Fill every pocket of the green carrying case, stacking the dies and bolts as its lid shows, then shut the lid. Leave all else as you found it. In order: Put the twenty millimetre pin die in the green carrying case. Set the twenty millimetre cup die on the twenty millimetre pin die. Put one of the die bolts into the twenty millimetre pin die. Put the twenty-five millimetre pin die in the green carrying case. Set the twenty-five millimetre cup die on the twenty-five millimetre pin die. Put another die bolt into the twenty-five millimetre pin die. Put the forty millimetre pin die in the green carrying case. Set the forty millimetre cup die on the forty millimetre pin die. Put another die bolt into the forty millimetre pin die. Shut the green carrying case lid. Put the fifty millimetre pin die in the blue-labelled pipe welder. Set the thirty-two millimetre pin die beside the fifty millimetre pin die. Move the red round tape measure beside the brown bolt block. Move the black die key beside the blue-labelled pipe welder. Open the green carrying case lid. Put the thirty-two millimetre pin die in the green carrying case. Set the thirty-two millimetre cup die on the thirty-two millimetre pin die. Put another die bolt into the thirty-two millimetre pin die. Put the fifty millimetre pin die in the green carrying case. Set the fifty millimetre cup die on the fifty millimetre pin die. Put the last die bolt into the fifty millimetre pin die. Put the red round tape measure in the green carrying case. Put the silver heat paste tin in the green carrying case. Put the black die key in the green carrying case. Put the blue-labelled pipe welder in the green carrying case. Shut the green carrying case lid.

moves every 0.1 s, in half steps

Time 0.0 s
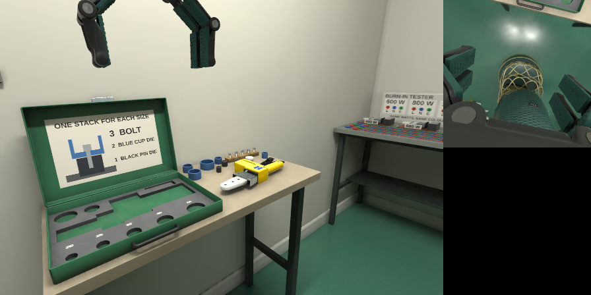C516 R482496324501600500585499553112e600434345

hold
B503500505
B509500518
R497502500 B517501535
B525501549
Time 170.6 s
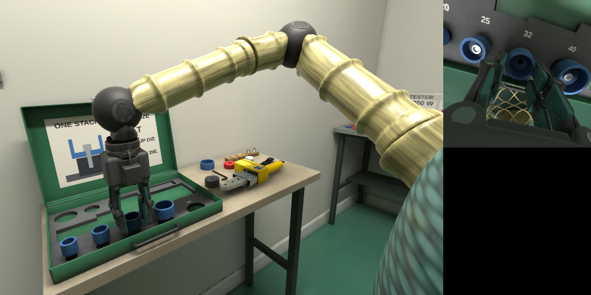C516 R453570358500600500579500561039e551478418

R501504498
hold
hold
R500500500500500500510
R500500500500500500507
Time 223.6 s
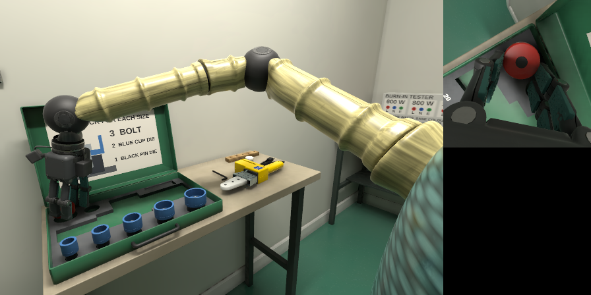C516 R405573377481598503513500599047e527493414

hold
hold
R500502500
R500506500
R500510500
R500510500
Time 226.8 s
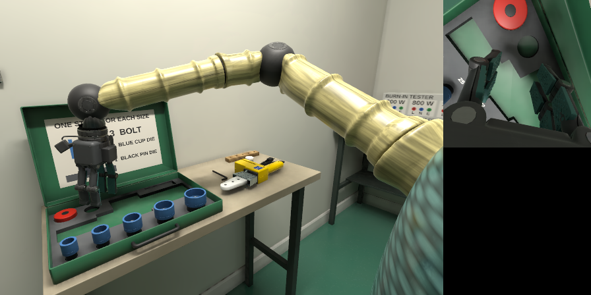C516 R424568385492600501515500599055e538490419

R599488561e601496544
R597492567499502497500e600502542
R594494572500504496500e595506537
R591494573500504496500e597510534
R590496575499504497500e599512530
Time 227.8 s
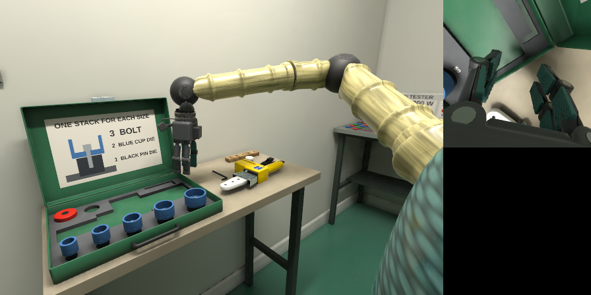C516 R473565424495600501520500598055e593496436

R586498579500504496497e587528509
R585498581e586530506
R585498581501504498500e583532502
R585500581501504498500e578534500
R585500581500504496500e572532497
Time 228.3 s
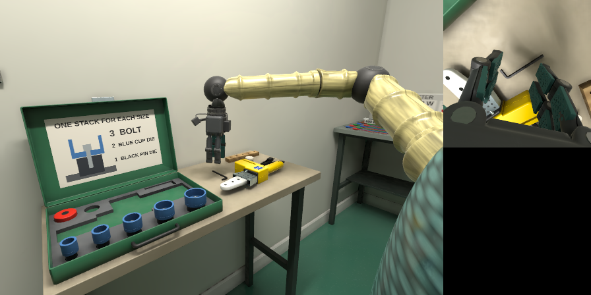C516 R497565447496600500523501597052e617505437

R583498580e566534496
R583500580502504496500e564538496
R584502583
R584502583499504497500
R583502580499504497500
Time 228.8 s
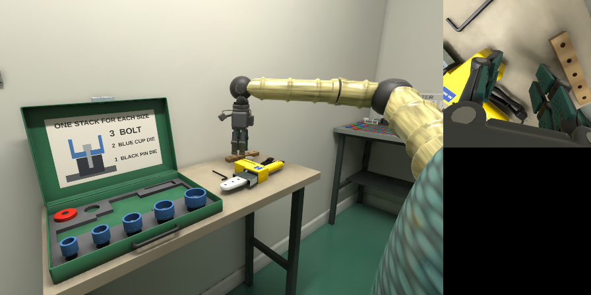C516 R520565469498600499527501596052e634515435

R581506577502502496500
R567512563502502496500
R550514544e524526496
R526508524e512518499
hold
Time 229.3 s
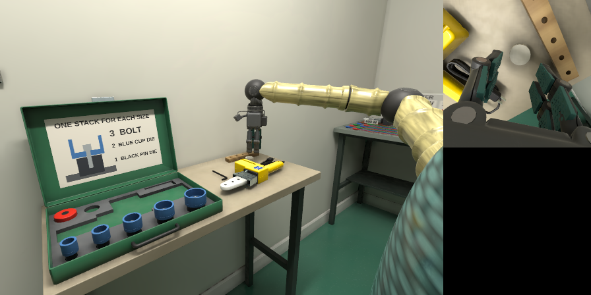C516 R533568482499600500528501596052e643522434

hold
hold
hold
hold
R499500497
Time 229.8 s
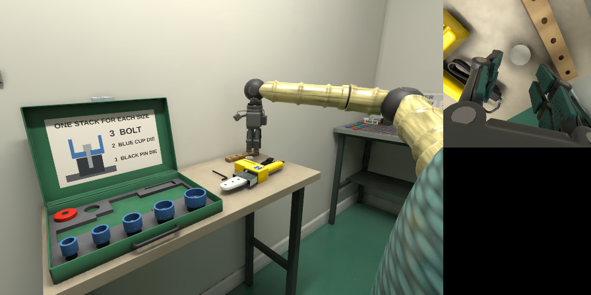C516 R533567481500600500528500596052e643522434

R501500498
hold
hold
hold
R499522497
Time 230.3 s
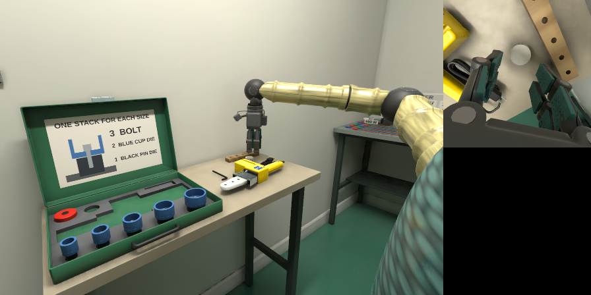C516 R533568481500600500528500596052e643522434

R498546499
R498550499
R498538499
R499518497
hold
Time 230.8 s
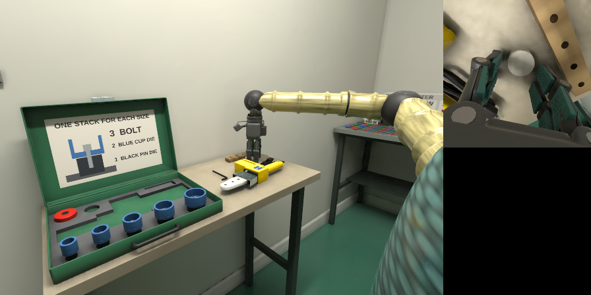C516 R533578481500600500528500596052e644524434

hold
R499498497500502500460
R500500500500502500460
R502500501500500500460
R500500500500500500490
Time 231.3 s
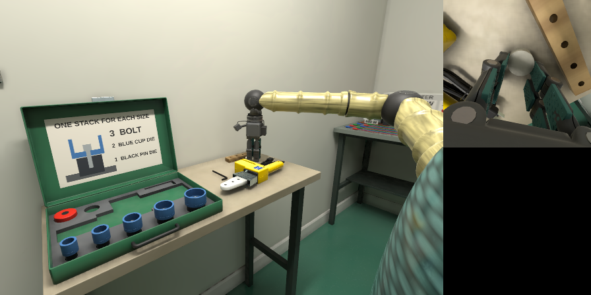C516 R533578481500600500528500596034e644524434

R498500499500500500490
R499500497501500498490
hold
hold
hold
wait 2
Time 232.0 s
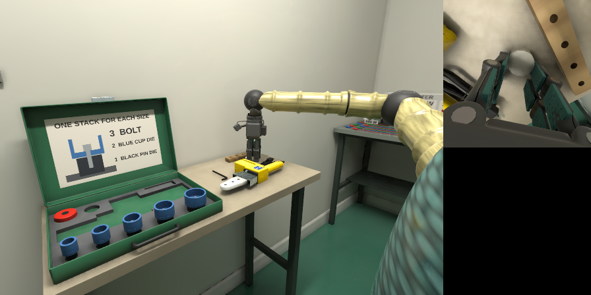C516 R533578481500600500528500596034e644524434

R492474494
R481450484499500502500
R456440463501500503500
R431444440501500503500e463466507
R414454430503500504500e451464510
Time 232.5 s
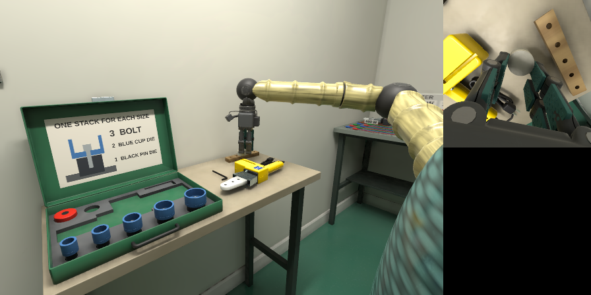C516 R522566472498600501528500596034e638518435

R410468425e449466509
R409476423500500504500e446464507
R410484425499500506500
R410488428499500506500
R412492429499500506500e434466504
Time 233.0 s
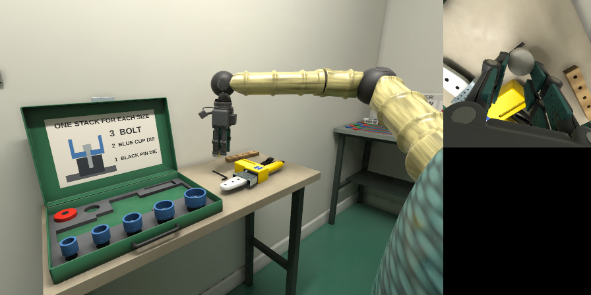C516 R500561453495600502529500596034e621506436

R409492427502500505500e430468502
R408492424502500505500e425466499
R409494423500500504500e424466497
R410496425500502504500e420468495
R409498427501502507500e418470491
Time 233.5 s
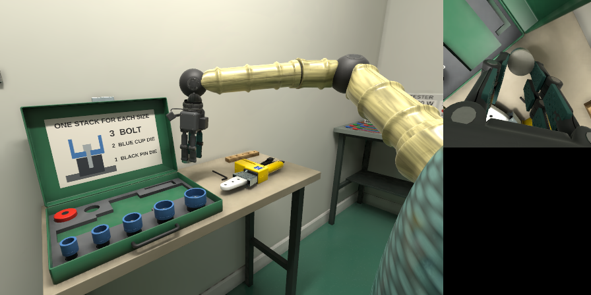C516 R472559431491600503529499596034e600497436

R408498424e415472488
R410498425500500504500e412474484
R410500425502500505500e411476482
R410500425501500507500e410480479
R407502426e410482474
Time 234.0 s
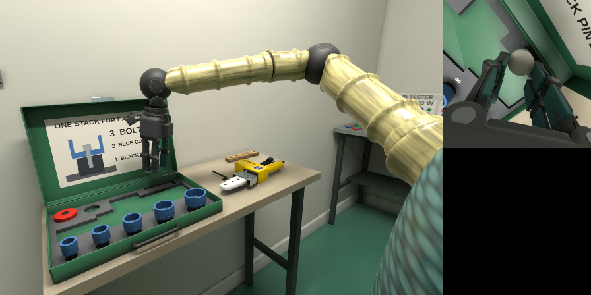C516 R447559410487599504530500596034e575489431

R409506427500500504500e407484471
R410508425502500505500e408488469
R410510425501500507500e409494467
R412518429501500507500e410500465
R423532438e419506470
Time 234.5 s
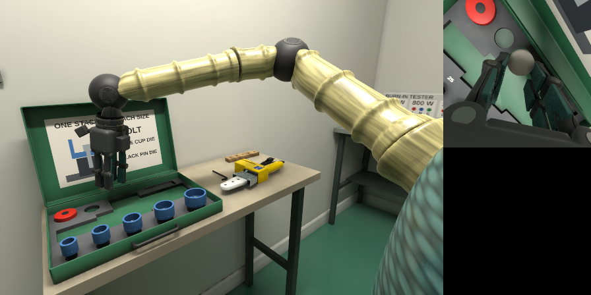C516 R423563390484599505530500596034e549487422

R439544451502500505500e433512477
R464546474e459516489
R486540491e483516498
R497522501e496510503
Re501504503
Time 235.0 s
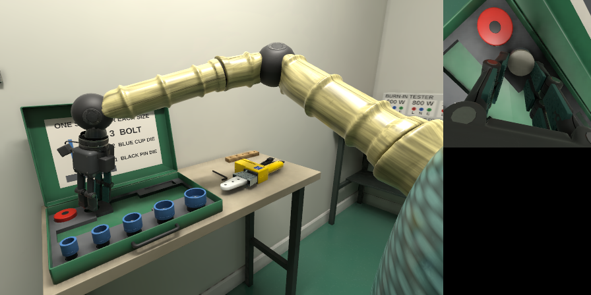C516 R416573385482598506530500596034e538490419

hold
hold
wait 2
R502500501
R501502503
R501500503
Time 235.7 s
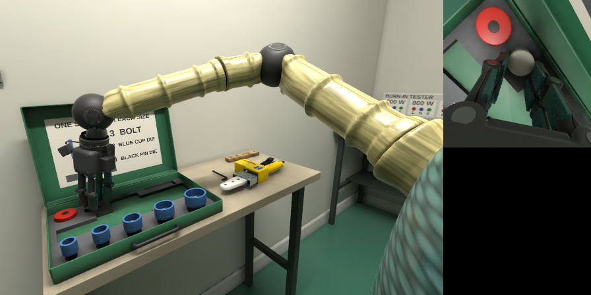C516 R417573386482598506530500596034e539490419

hold
hold
hold
R501502498
R501508498
R501510498
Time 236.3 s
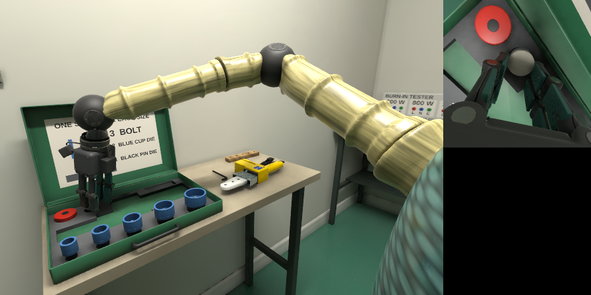C516 R417574386482598506530500596034e539490419

R500508500
R501506498
R504504497
R505502498499500497500
R503500499497500492500
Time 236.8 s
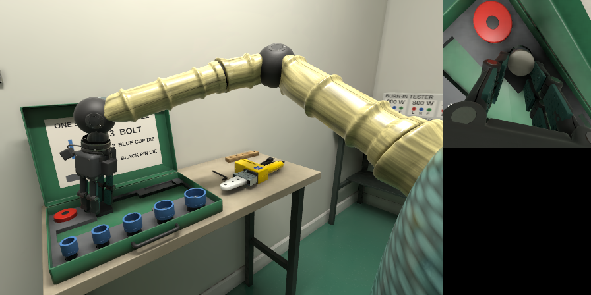C516 R417575385483598505530500596034e539490419

R498502499494500484500
R496504500494500480500
R496508500494500480500e463518489
R495508502496500485500
R497508501497500492500
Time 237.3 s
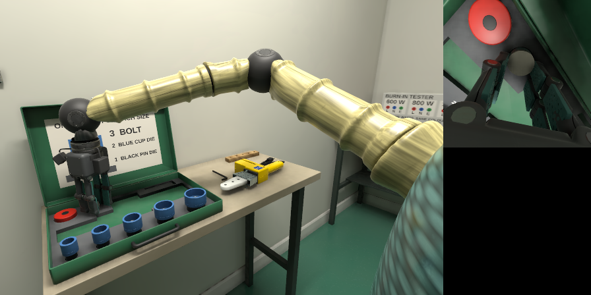C516 R416577386499600500530500596034e531494416

R500504500499500497500
hold
hold
R500500500500500500510
R500500500500500500507
hold
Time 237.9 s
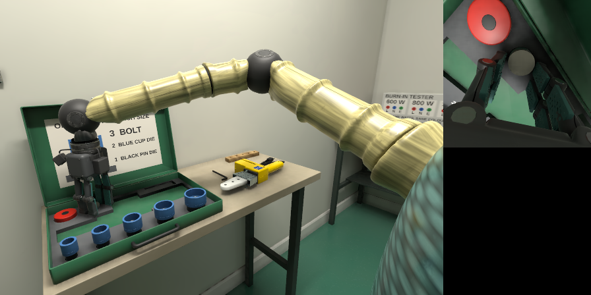C516 R416577386500600500530500596041e530494416

hold
hold
hold
R498484499
R504468502
R526466515500492500497e530488512
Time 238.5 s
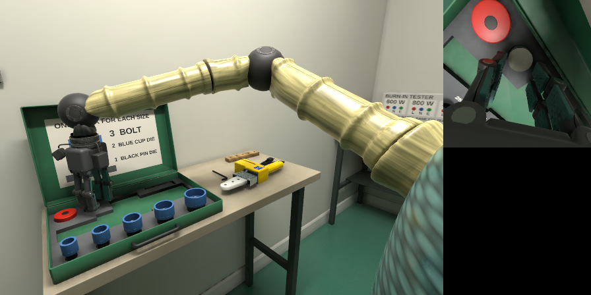C516 R417573386500600500529500596041e531492416

R556474531501482498495e557496530
R582480551500472500500e586498544
R597484558500466500497e603502550
R604490561500466500500e607510549
R606494562501466498500e609514546
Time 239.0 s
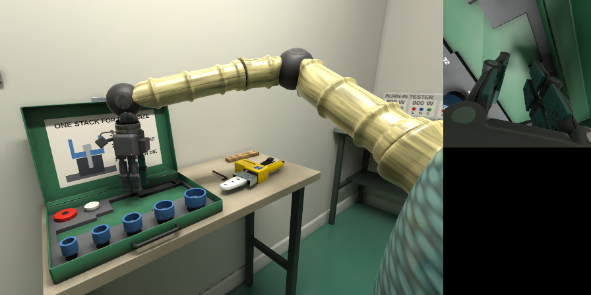C516 R441568401499600500501500600033e554493427

R607496563501464498497e611518541
R605496562499464497494e611522536
R605498562499466497500e612526530
R605498562501466498500e612530525
R607498563501464498500e612536521
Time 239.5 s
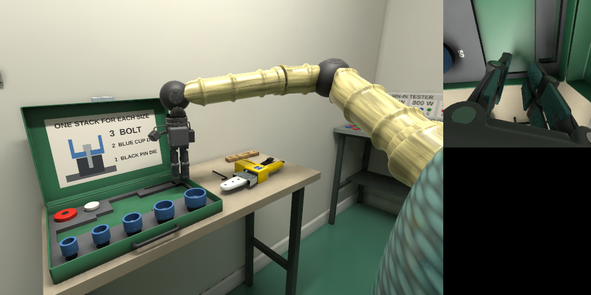C516 R467568416499600500471500596027e586499437

R605498564501464498495e611534514
R605498562501464498500e609536508
R602498560501466498500e605540504
R587500551499472497500e584538501
R563500539501478498500
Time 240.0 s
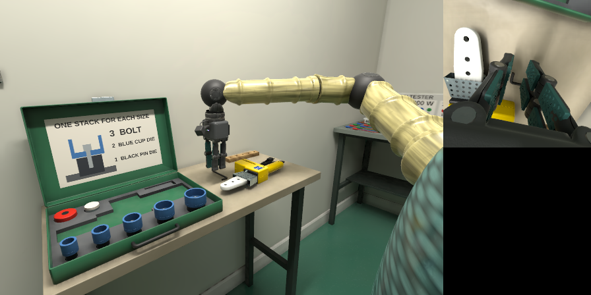C516 R496567434499600500441500581022e615510439

R532500520501488498500
R511500505501496498497
R500500500
hold
hold
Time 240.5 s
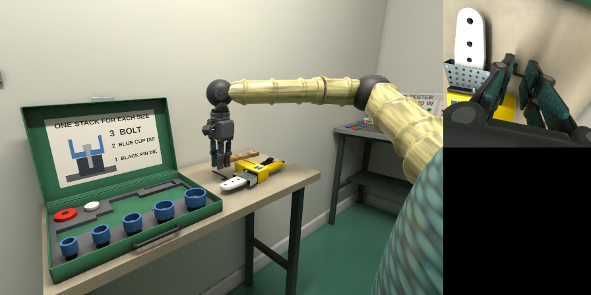C516 R499567435500600500438500578019e619512438

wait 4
R499500497
hold
hold
hold
R498520499
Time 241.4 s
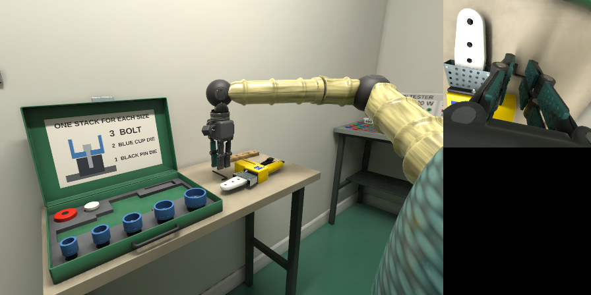C516 R499567435500600500438500579019e619512438

R498540499500502500500
R498548499
R498542499
R498530499
R500520500
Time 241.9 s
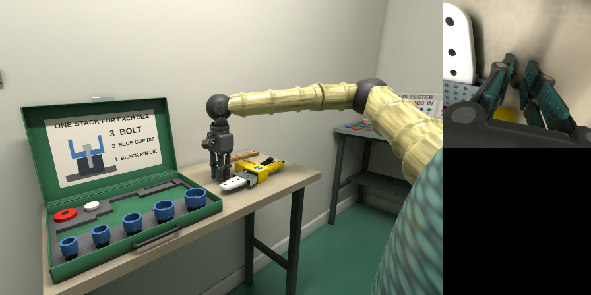C516 R499579435500600500439500579019e619514439

R501514498
R501512498
R498506499
R498502499
R498500499500500500481
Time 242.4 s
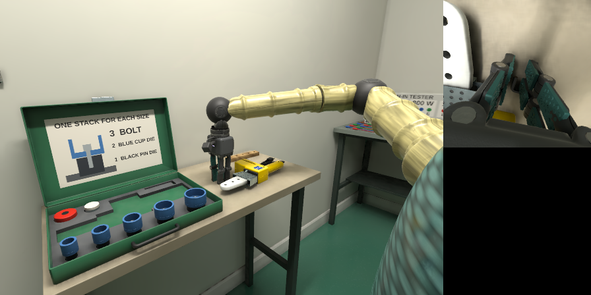C516 R499581435500600500439500579019e619515439

hold
hold
R501500498
hold
hold
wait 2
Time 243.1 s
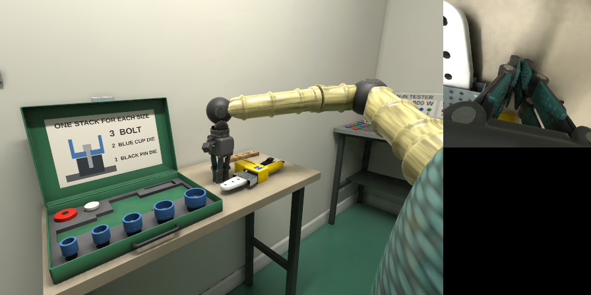C516 R499581435500600500439500579005e619515439

R494474490500488500500e491496500
R485448480500472500500e485486499
R475444455500452500500e474478499
R466458432500436500500e461474499
R459474425501428498500e451476501
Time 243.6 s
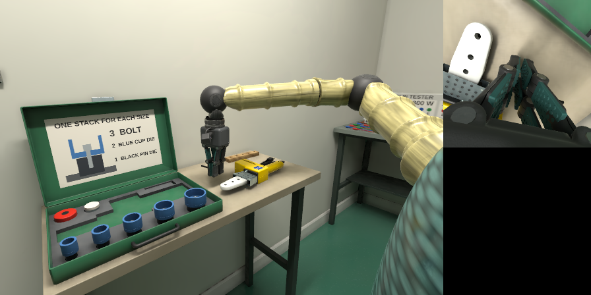C516 R494571426500600500416500554005e613511439

R452482430500428500500e442478501
R441490443500428500500e433482501
R431492460500428500500e424486501
R421496489500426500500e422494500
R419498516499426502500e427502500
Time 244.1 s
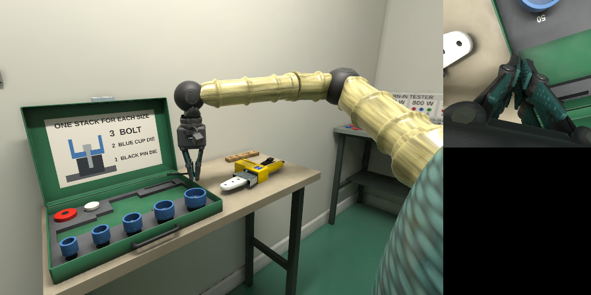C516 R477568414501600500401501487005e594506439

R427504536499428502500e437510501
R436512545501432503500e448514502
R458526537502452501500
R479534521502474501500
R493522510
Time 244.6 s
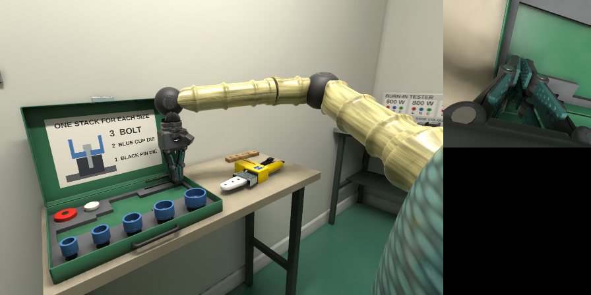C516 R462573422501600500420500440005e581509440

hold
R500498500500500500500
hold
hold
R496506503504500497500
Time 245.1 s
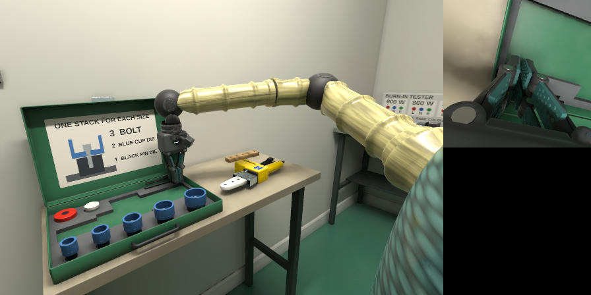C516 R462574423500600500421500439005e581510440

R491510505504500495500
R492512503505500494500
R496508500505500494500
R498506499504500495500
R498506499504500495500
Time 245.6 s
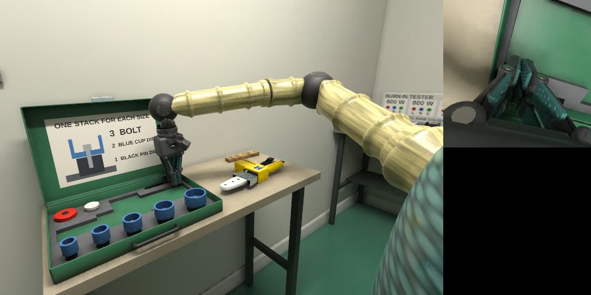C516 R461577423505600504421507439005e576509439

hold
R499502497
hold
hold
R500500500500500500510
